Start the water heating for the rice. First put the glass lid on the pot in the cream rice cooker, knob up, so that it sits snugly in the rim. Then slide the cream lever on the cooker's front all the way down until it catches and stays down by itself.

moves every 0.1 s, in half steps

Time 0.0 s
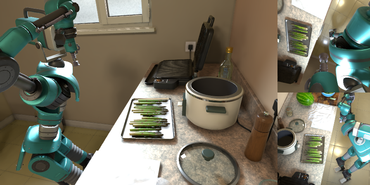C527 R440546402507600497407505463040e416525340

hold
R502500500
R510498495504498498500
R525492487510496495500e501516488
R542488478517496492500e500526480
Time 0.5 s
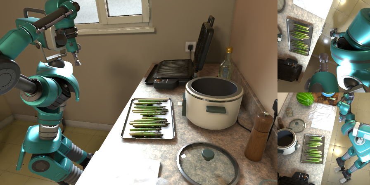C527 R443545401508600501408508461040e416526339

R559488468521494488500e505538473
R574490454525492485500e511548469
R589494441526490483500e515558466
R604502429524490480500e521566468
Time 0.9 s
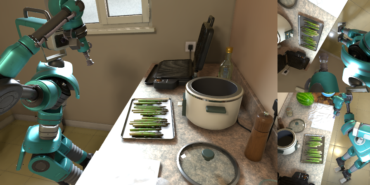C527 R459543391517596520412524459040e419537332

R615518420520490478500e531574471
R624538413516488478500e538578474
R630560413510486481500e546578481
R633582418502484484500e555576490
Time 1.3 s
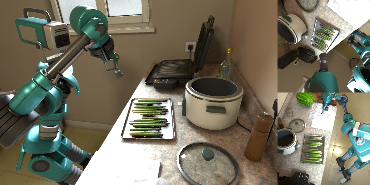C527 R486551374527589536421542456040e428553327

R632600431495482486500e562572500
R627614445487478489500e569562509
R619622462477474494500e574556519
R608624475472470497500e577548526
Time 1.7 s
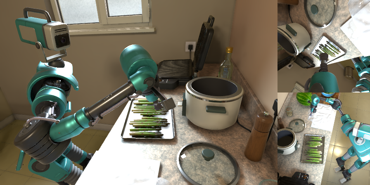C527 R514575362528590533433543440040e443568330

R595620486466468499500e571538531
R582606492462468500500e564522534
R570588495462466500500e558508534
R556570494464468502500e554502535
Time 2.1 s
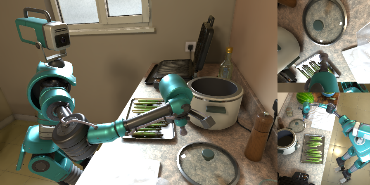C527 R532598360521597515451524416040e457573337

R546554493466472501500e543502532
R536540494470476503500e535502529
R526526495476482502500e526496521
R516514496484488502500
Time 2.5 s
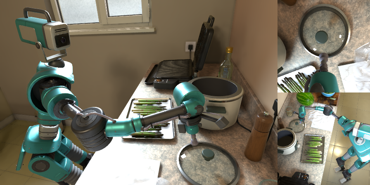C527 R540608359518598497468503405040e465573344

R508504497492494501500
hold
R500502500
hold
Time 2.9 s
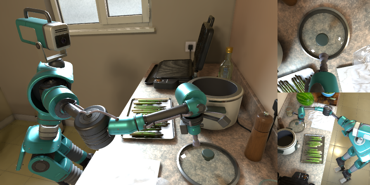C527 R542608359518598494470500405040e466573345

hold
R500512498
R500526496
R504544496
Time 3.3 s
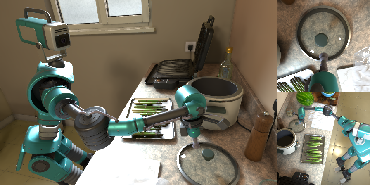C527 R541611359518598494470500405040e466574345

R508556495500500498460
R510550495
R508532495
R506520497
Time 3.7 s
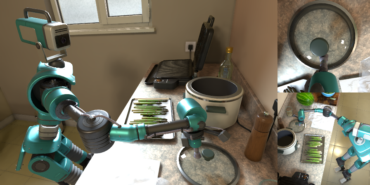C527 R543621358518598494470500405000e466577345

R506514499
R504510500
hold
hold
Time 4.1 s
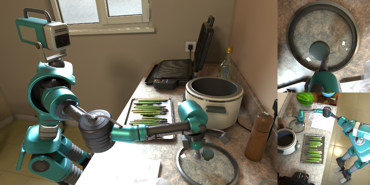C527 R544622358518598494470500405000e467578346

R500500500
R500494500
R500482500
R500468500
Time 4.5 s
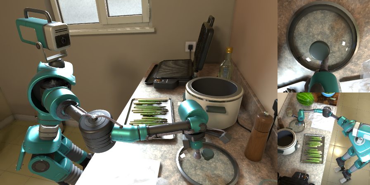C527 R544621357518598494470500405000e467577346

R500456500
R500448500
R500458500
R500474500
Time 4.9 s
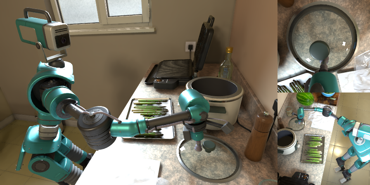C527 R544612357518598494470500405000e467574346

R500486502
hold
R500498500
hold
R500496500
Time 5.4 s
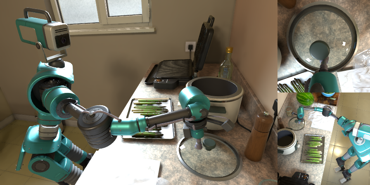C527 R544611357518598494470500405000e468574346

R500484498
R498468496500498496500
R495442492499494494500
R495418488499490494500
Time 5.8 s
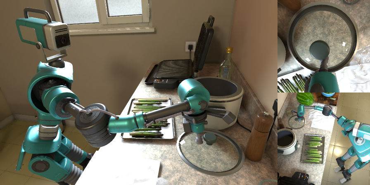C527 R543601356520598495473501404000e467572346

R495402488499488494500
R497394494497486494500
R505394514497486492500
R514402535499488492500
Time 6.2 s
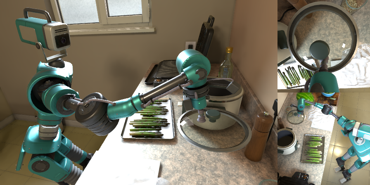C527 R544579357525597497483501401000e469565348

R526424562499488494500
R534450583499486494500
R540474597497486492500
R542490600499488492500
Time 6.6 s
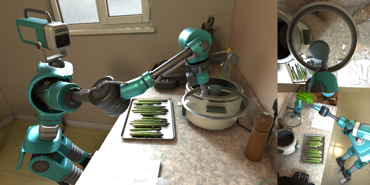C527 R551570375528596498493500400000e476558360

R542498602499488492500
R542500602499486492500
R542502600499486492500
R540502599499486492500
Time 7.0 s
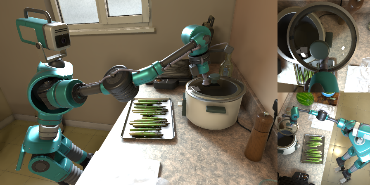C527 R560571398532595501503500400000e483556375

R540506597499488492500
R537508591501488492500
R529508571501490494500
R521508548500494496500
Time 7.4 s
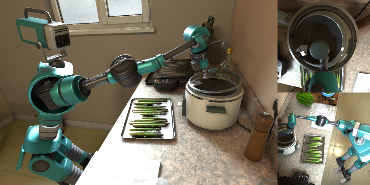C527 R566573416535593504512500401000e486553394

R513506531500496496500
R508506521
hold
R502500502
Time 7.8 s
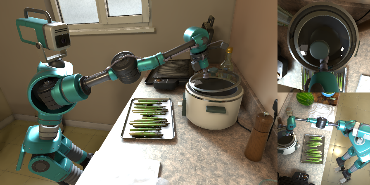C527 R568574420536593505513500401000e486551401

hold
hold
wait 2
R502502502
R502508504
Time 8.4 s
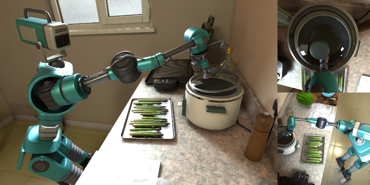C527 R568575420536593505513500401000e486551401

R504514502
R506514499
R508512501
R508512503
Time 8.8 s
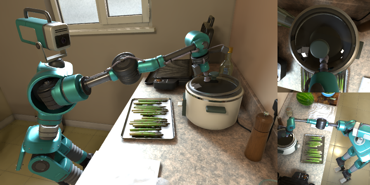C527 R569579420536593505513500401000e486553402

R508514501
R508514499e500498522
R508518499500500498500e500498516
R508518501e502502502
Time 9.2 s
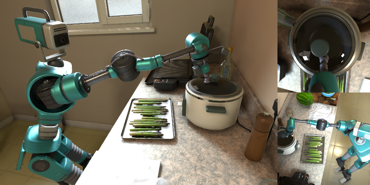C527 R570580420536593505513500401000e486552406

R508520501e504506498
Re506508497
R510518499500500498500
hold
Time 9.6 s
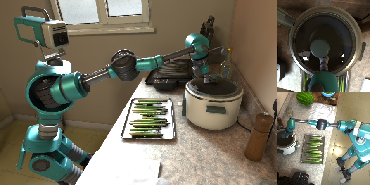C527 R569580420536593505513500401000e485551406

R508516499500500498530
R506510499
R502502500
R502500500
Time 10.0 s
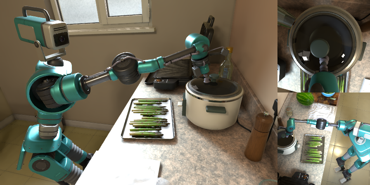C527 R569580420536593505513500401040e486553403

R502498500500500498500
R500496500
R498486500
R492474501
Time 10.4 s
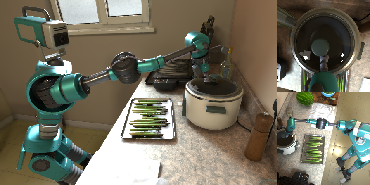C527 R569578420537593505513500401040e486552402

R482466504500502498500
R473472507499502494500
R463486512501504490500
R457492514501504488500
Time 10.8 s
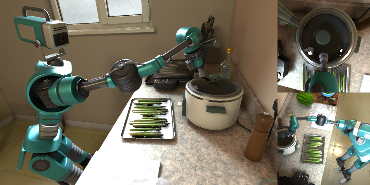C527 R562573422542591504511499401040e486556390

R451492517501504486500
R438494524500508480500
R423498532499510474500
R413512535501512470500
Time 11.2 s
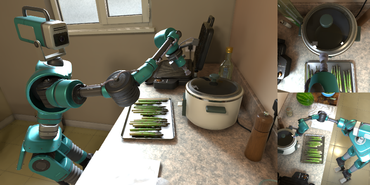C527 R547572428558582501505498400040e484560375

R415528533501512468500
R438556526501512468500
R464582518501512468500
R487594507499510472500
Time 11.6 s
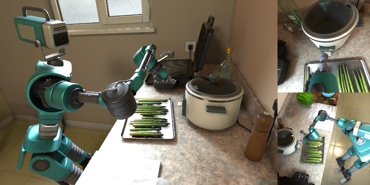C527 R535586432576565496495499400040e481567368

R504594500499510474500
R512584499500506484500
R512570499
R508548497
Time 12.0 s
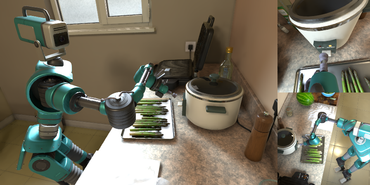C527 R538603432582557493491500400040e481575367

R504530498500500500500
R502514500
hold
hold
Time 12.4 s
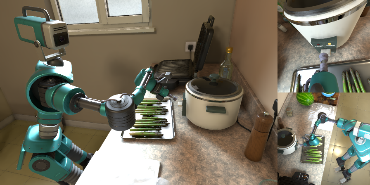C527 R538606432582557493491500400040e481577367

R506510497
R510520497
R512526497
R512528497
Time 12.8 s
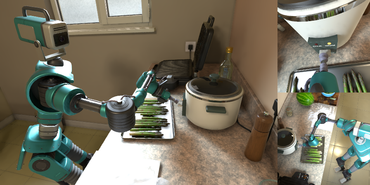C527 R540610431582557493491500400040e481578367

R512526495
R512520497
R510520497
R510520497
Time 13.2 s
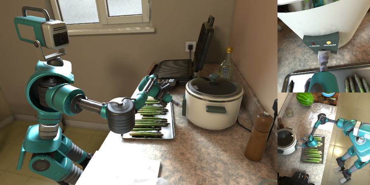C527 R542614431582557493491500400040e481580367

R510520495
R510518495
R508512495
hold
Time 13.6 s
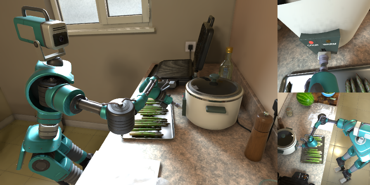C527 R542616431582557493492500400040e481581368

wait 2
R504504498
R502500500
R496494500
R492490501
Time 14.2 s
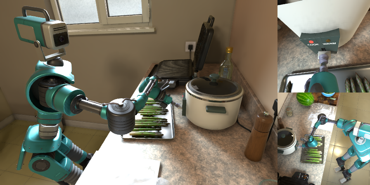C527 R542615431582557493491500400040e481581368

R488484503
R480476506
R465460510
R451446513
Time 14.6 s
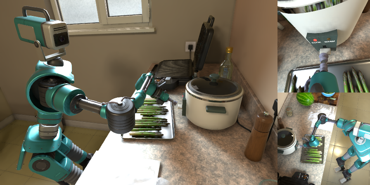C527 R537610432582557493491500400040e481579367

R445444516
R449448515
R463462512e505478508
R477478508
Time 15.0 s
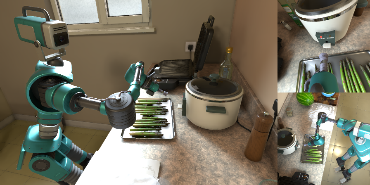C527 R526599434582557493491500400040e481575367

R490490503
hold
R500500500
hold
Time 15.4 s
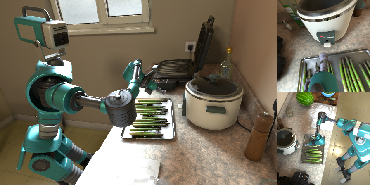C527 R525598435582557493491500400040e482574368

hold
hold
hold
hold
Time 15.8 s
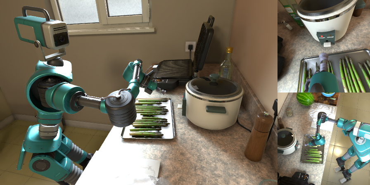C527 R525598435582557493491500400040e482574368

hold
hold
hold
hold
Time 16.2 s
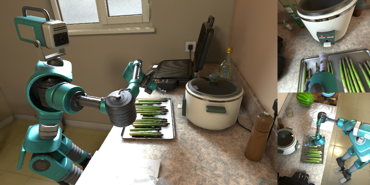C527 R525598435582557493491500400040e482574368

done
